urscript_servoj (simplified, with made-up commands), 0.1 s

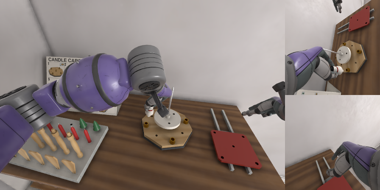R joints 131 72 -117 108 -139 47 -59, 599 -339 974, 44 38 -81, 66 -75 0, 22, tips 15 21 125, 15 73 126, 6 43 74, -10 40 66. L joints 102 27 -68 115 45 -96 24, 519 35 1017, 23 37 -90, -74 67 9, 9, tips 16 -29 124, 16 -61 126, 7 -45 63, -10 -43 56. Torso joints 418. Base. Head 9 36. Camera 177 13 1315, 80 12 -59, 15 -99 0
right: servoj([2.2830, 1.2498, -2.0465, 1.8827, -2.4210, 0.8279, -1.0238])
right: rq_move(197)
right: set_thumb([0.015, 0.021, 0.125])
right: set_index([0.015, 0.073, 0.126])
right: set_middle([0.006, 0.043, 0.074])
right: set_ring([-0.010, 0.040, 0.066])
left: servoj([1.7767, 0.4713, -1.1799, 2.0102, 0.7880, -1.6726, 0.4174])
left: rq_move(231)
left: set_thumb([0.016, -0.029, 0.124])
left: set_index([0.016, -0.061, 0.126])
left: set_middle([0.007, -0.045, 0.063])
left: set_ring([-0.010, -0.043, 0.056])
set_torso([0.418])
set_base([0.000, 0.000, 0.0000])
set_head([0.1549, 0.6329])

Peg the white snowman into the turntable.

right: set_index([0.015, 0.073, 0.125])
left: servoj([1.7167, 0.3693, -1.1849, 1.8301, 0.7513, -1.5118, 0.3196])
left: rq_move(255)
left: set_thumb([0.017, -0.039, 0.122])
left: set_index([0.017, -0.052, 0.123])
set_base([0.000, 0.000, -0.0003])
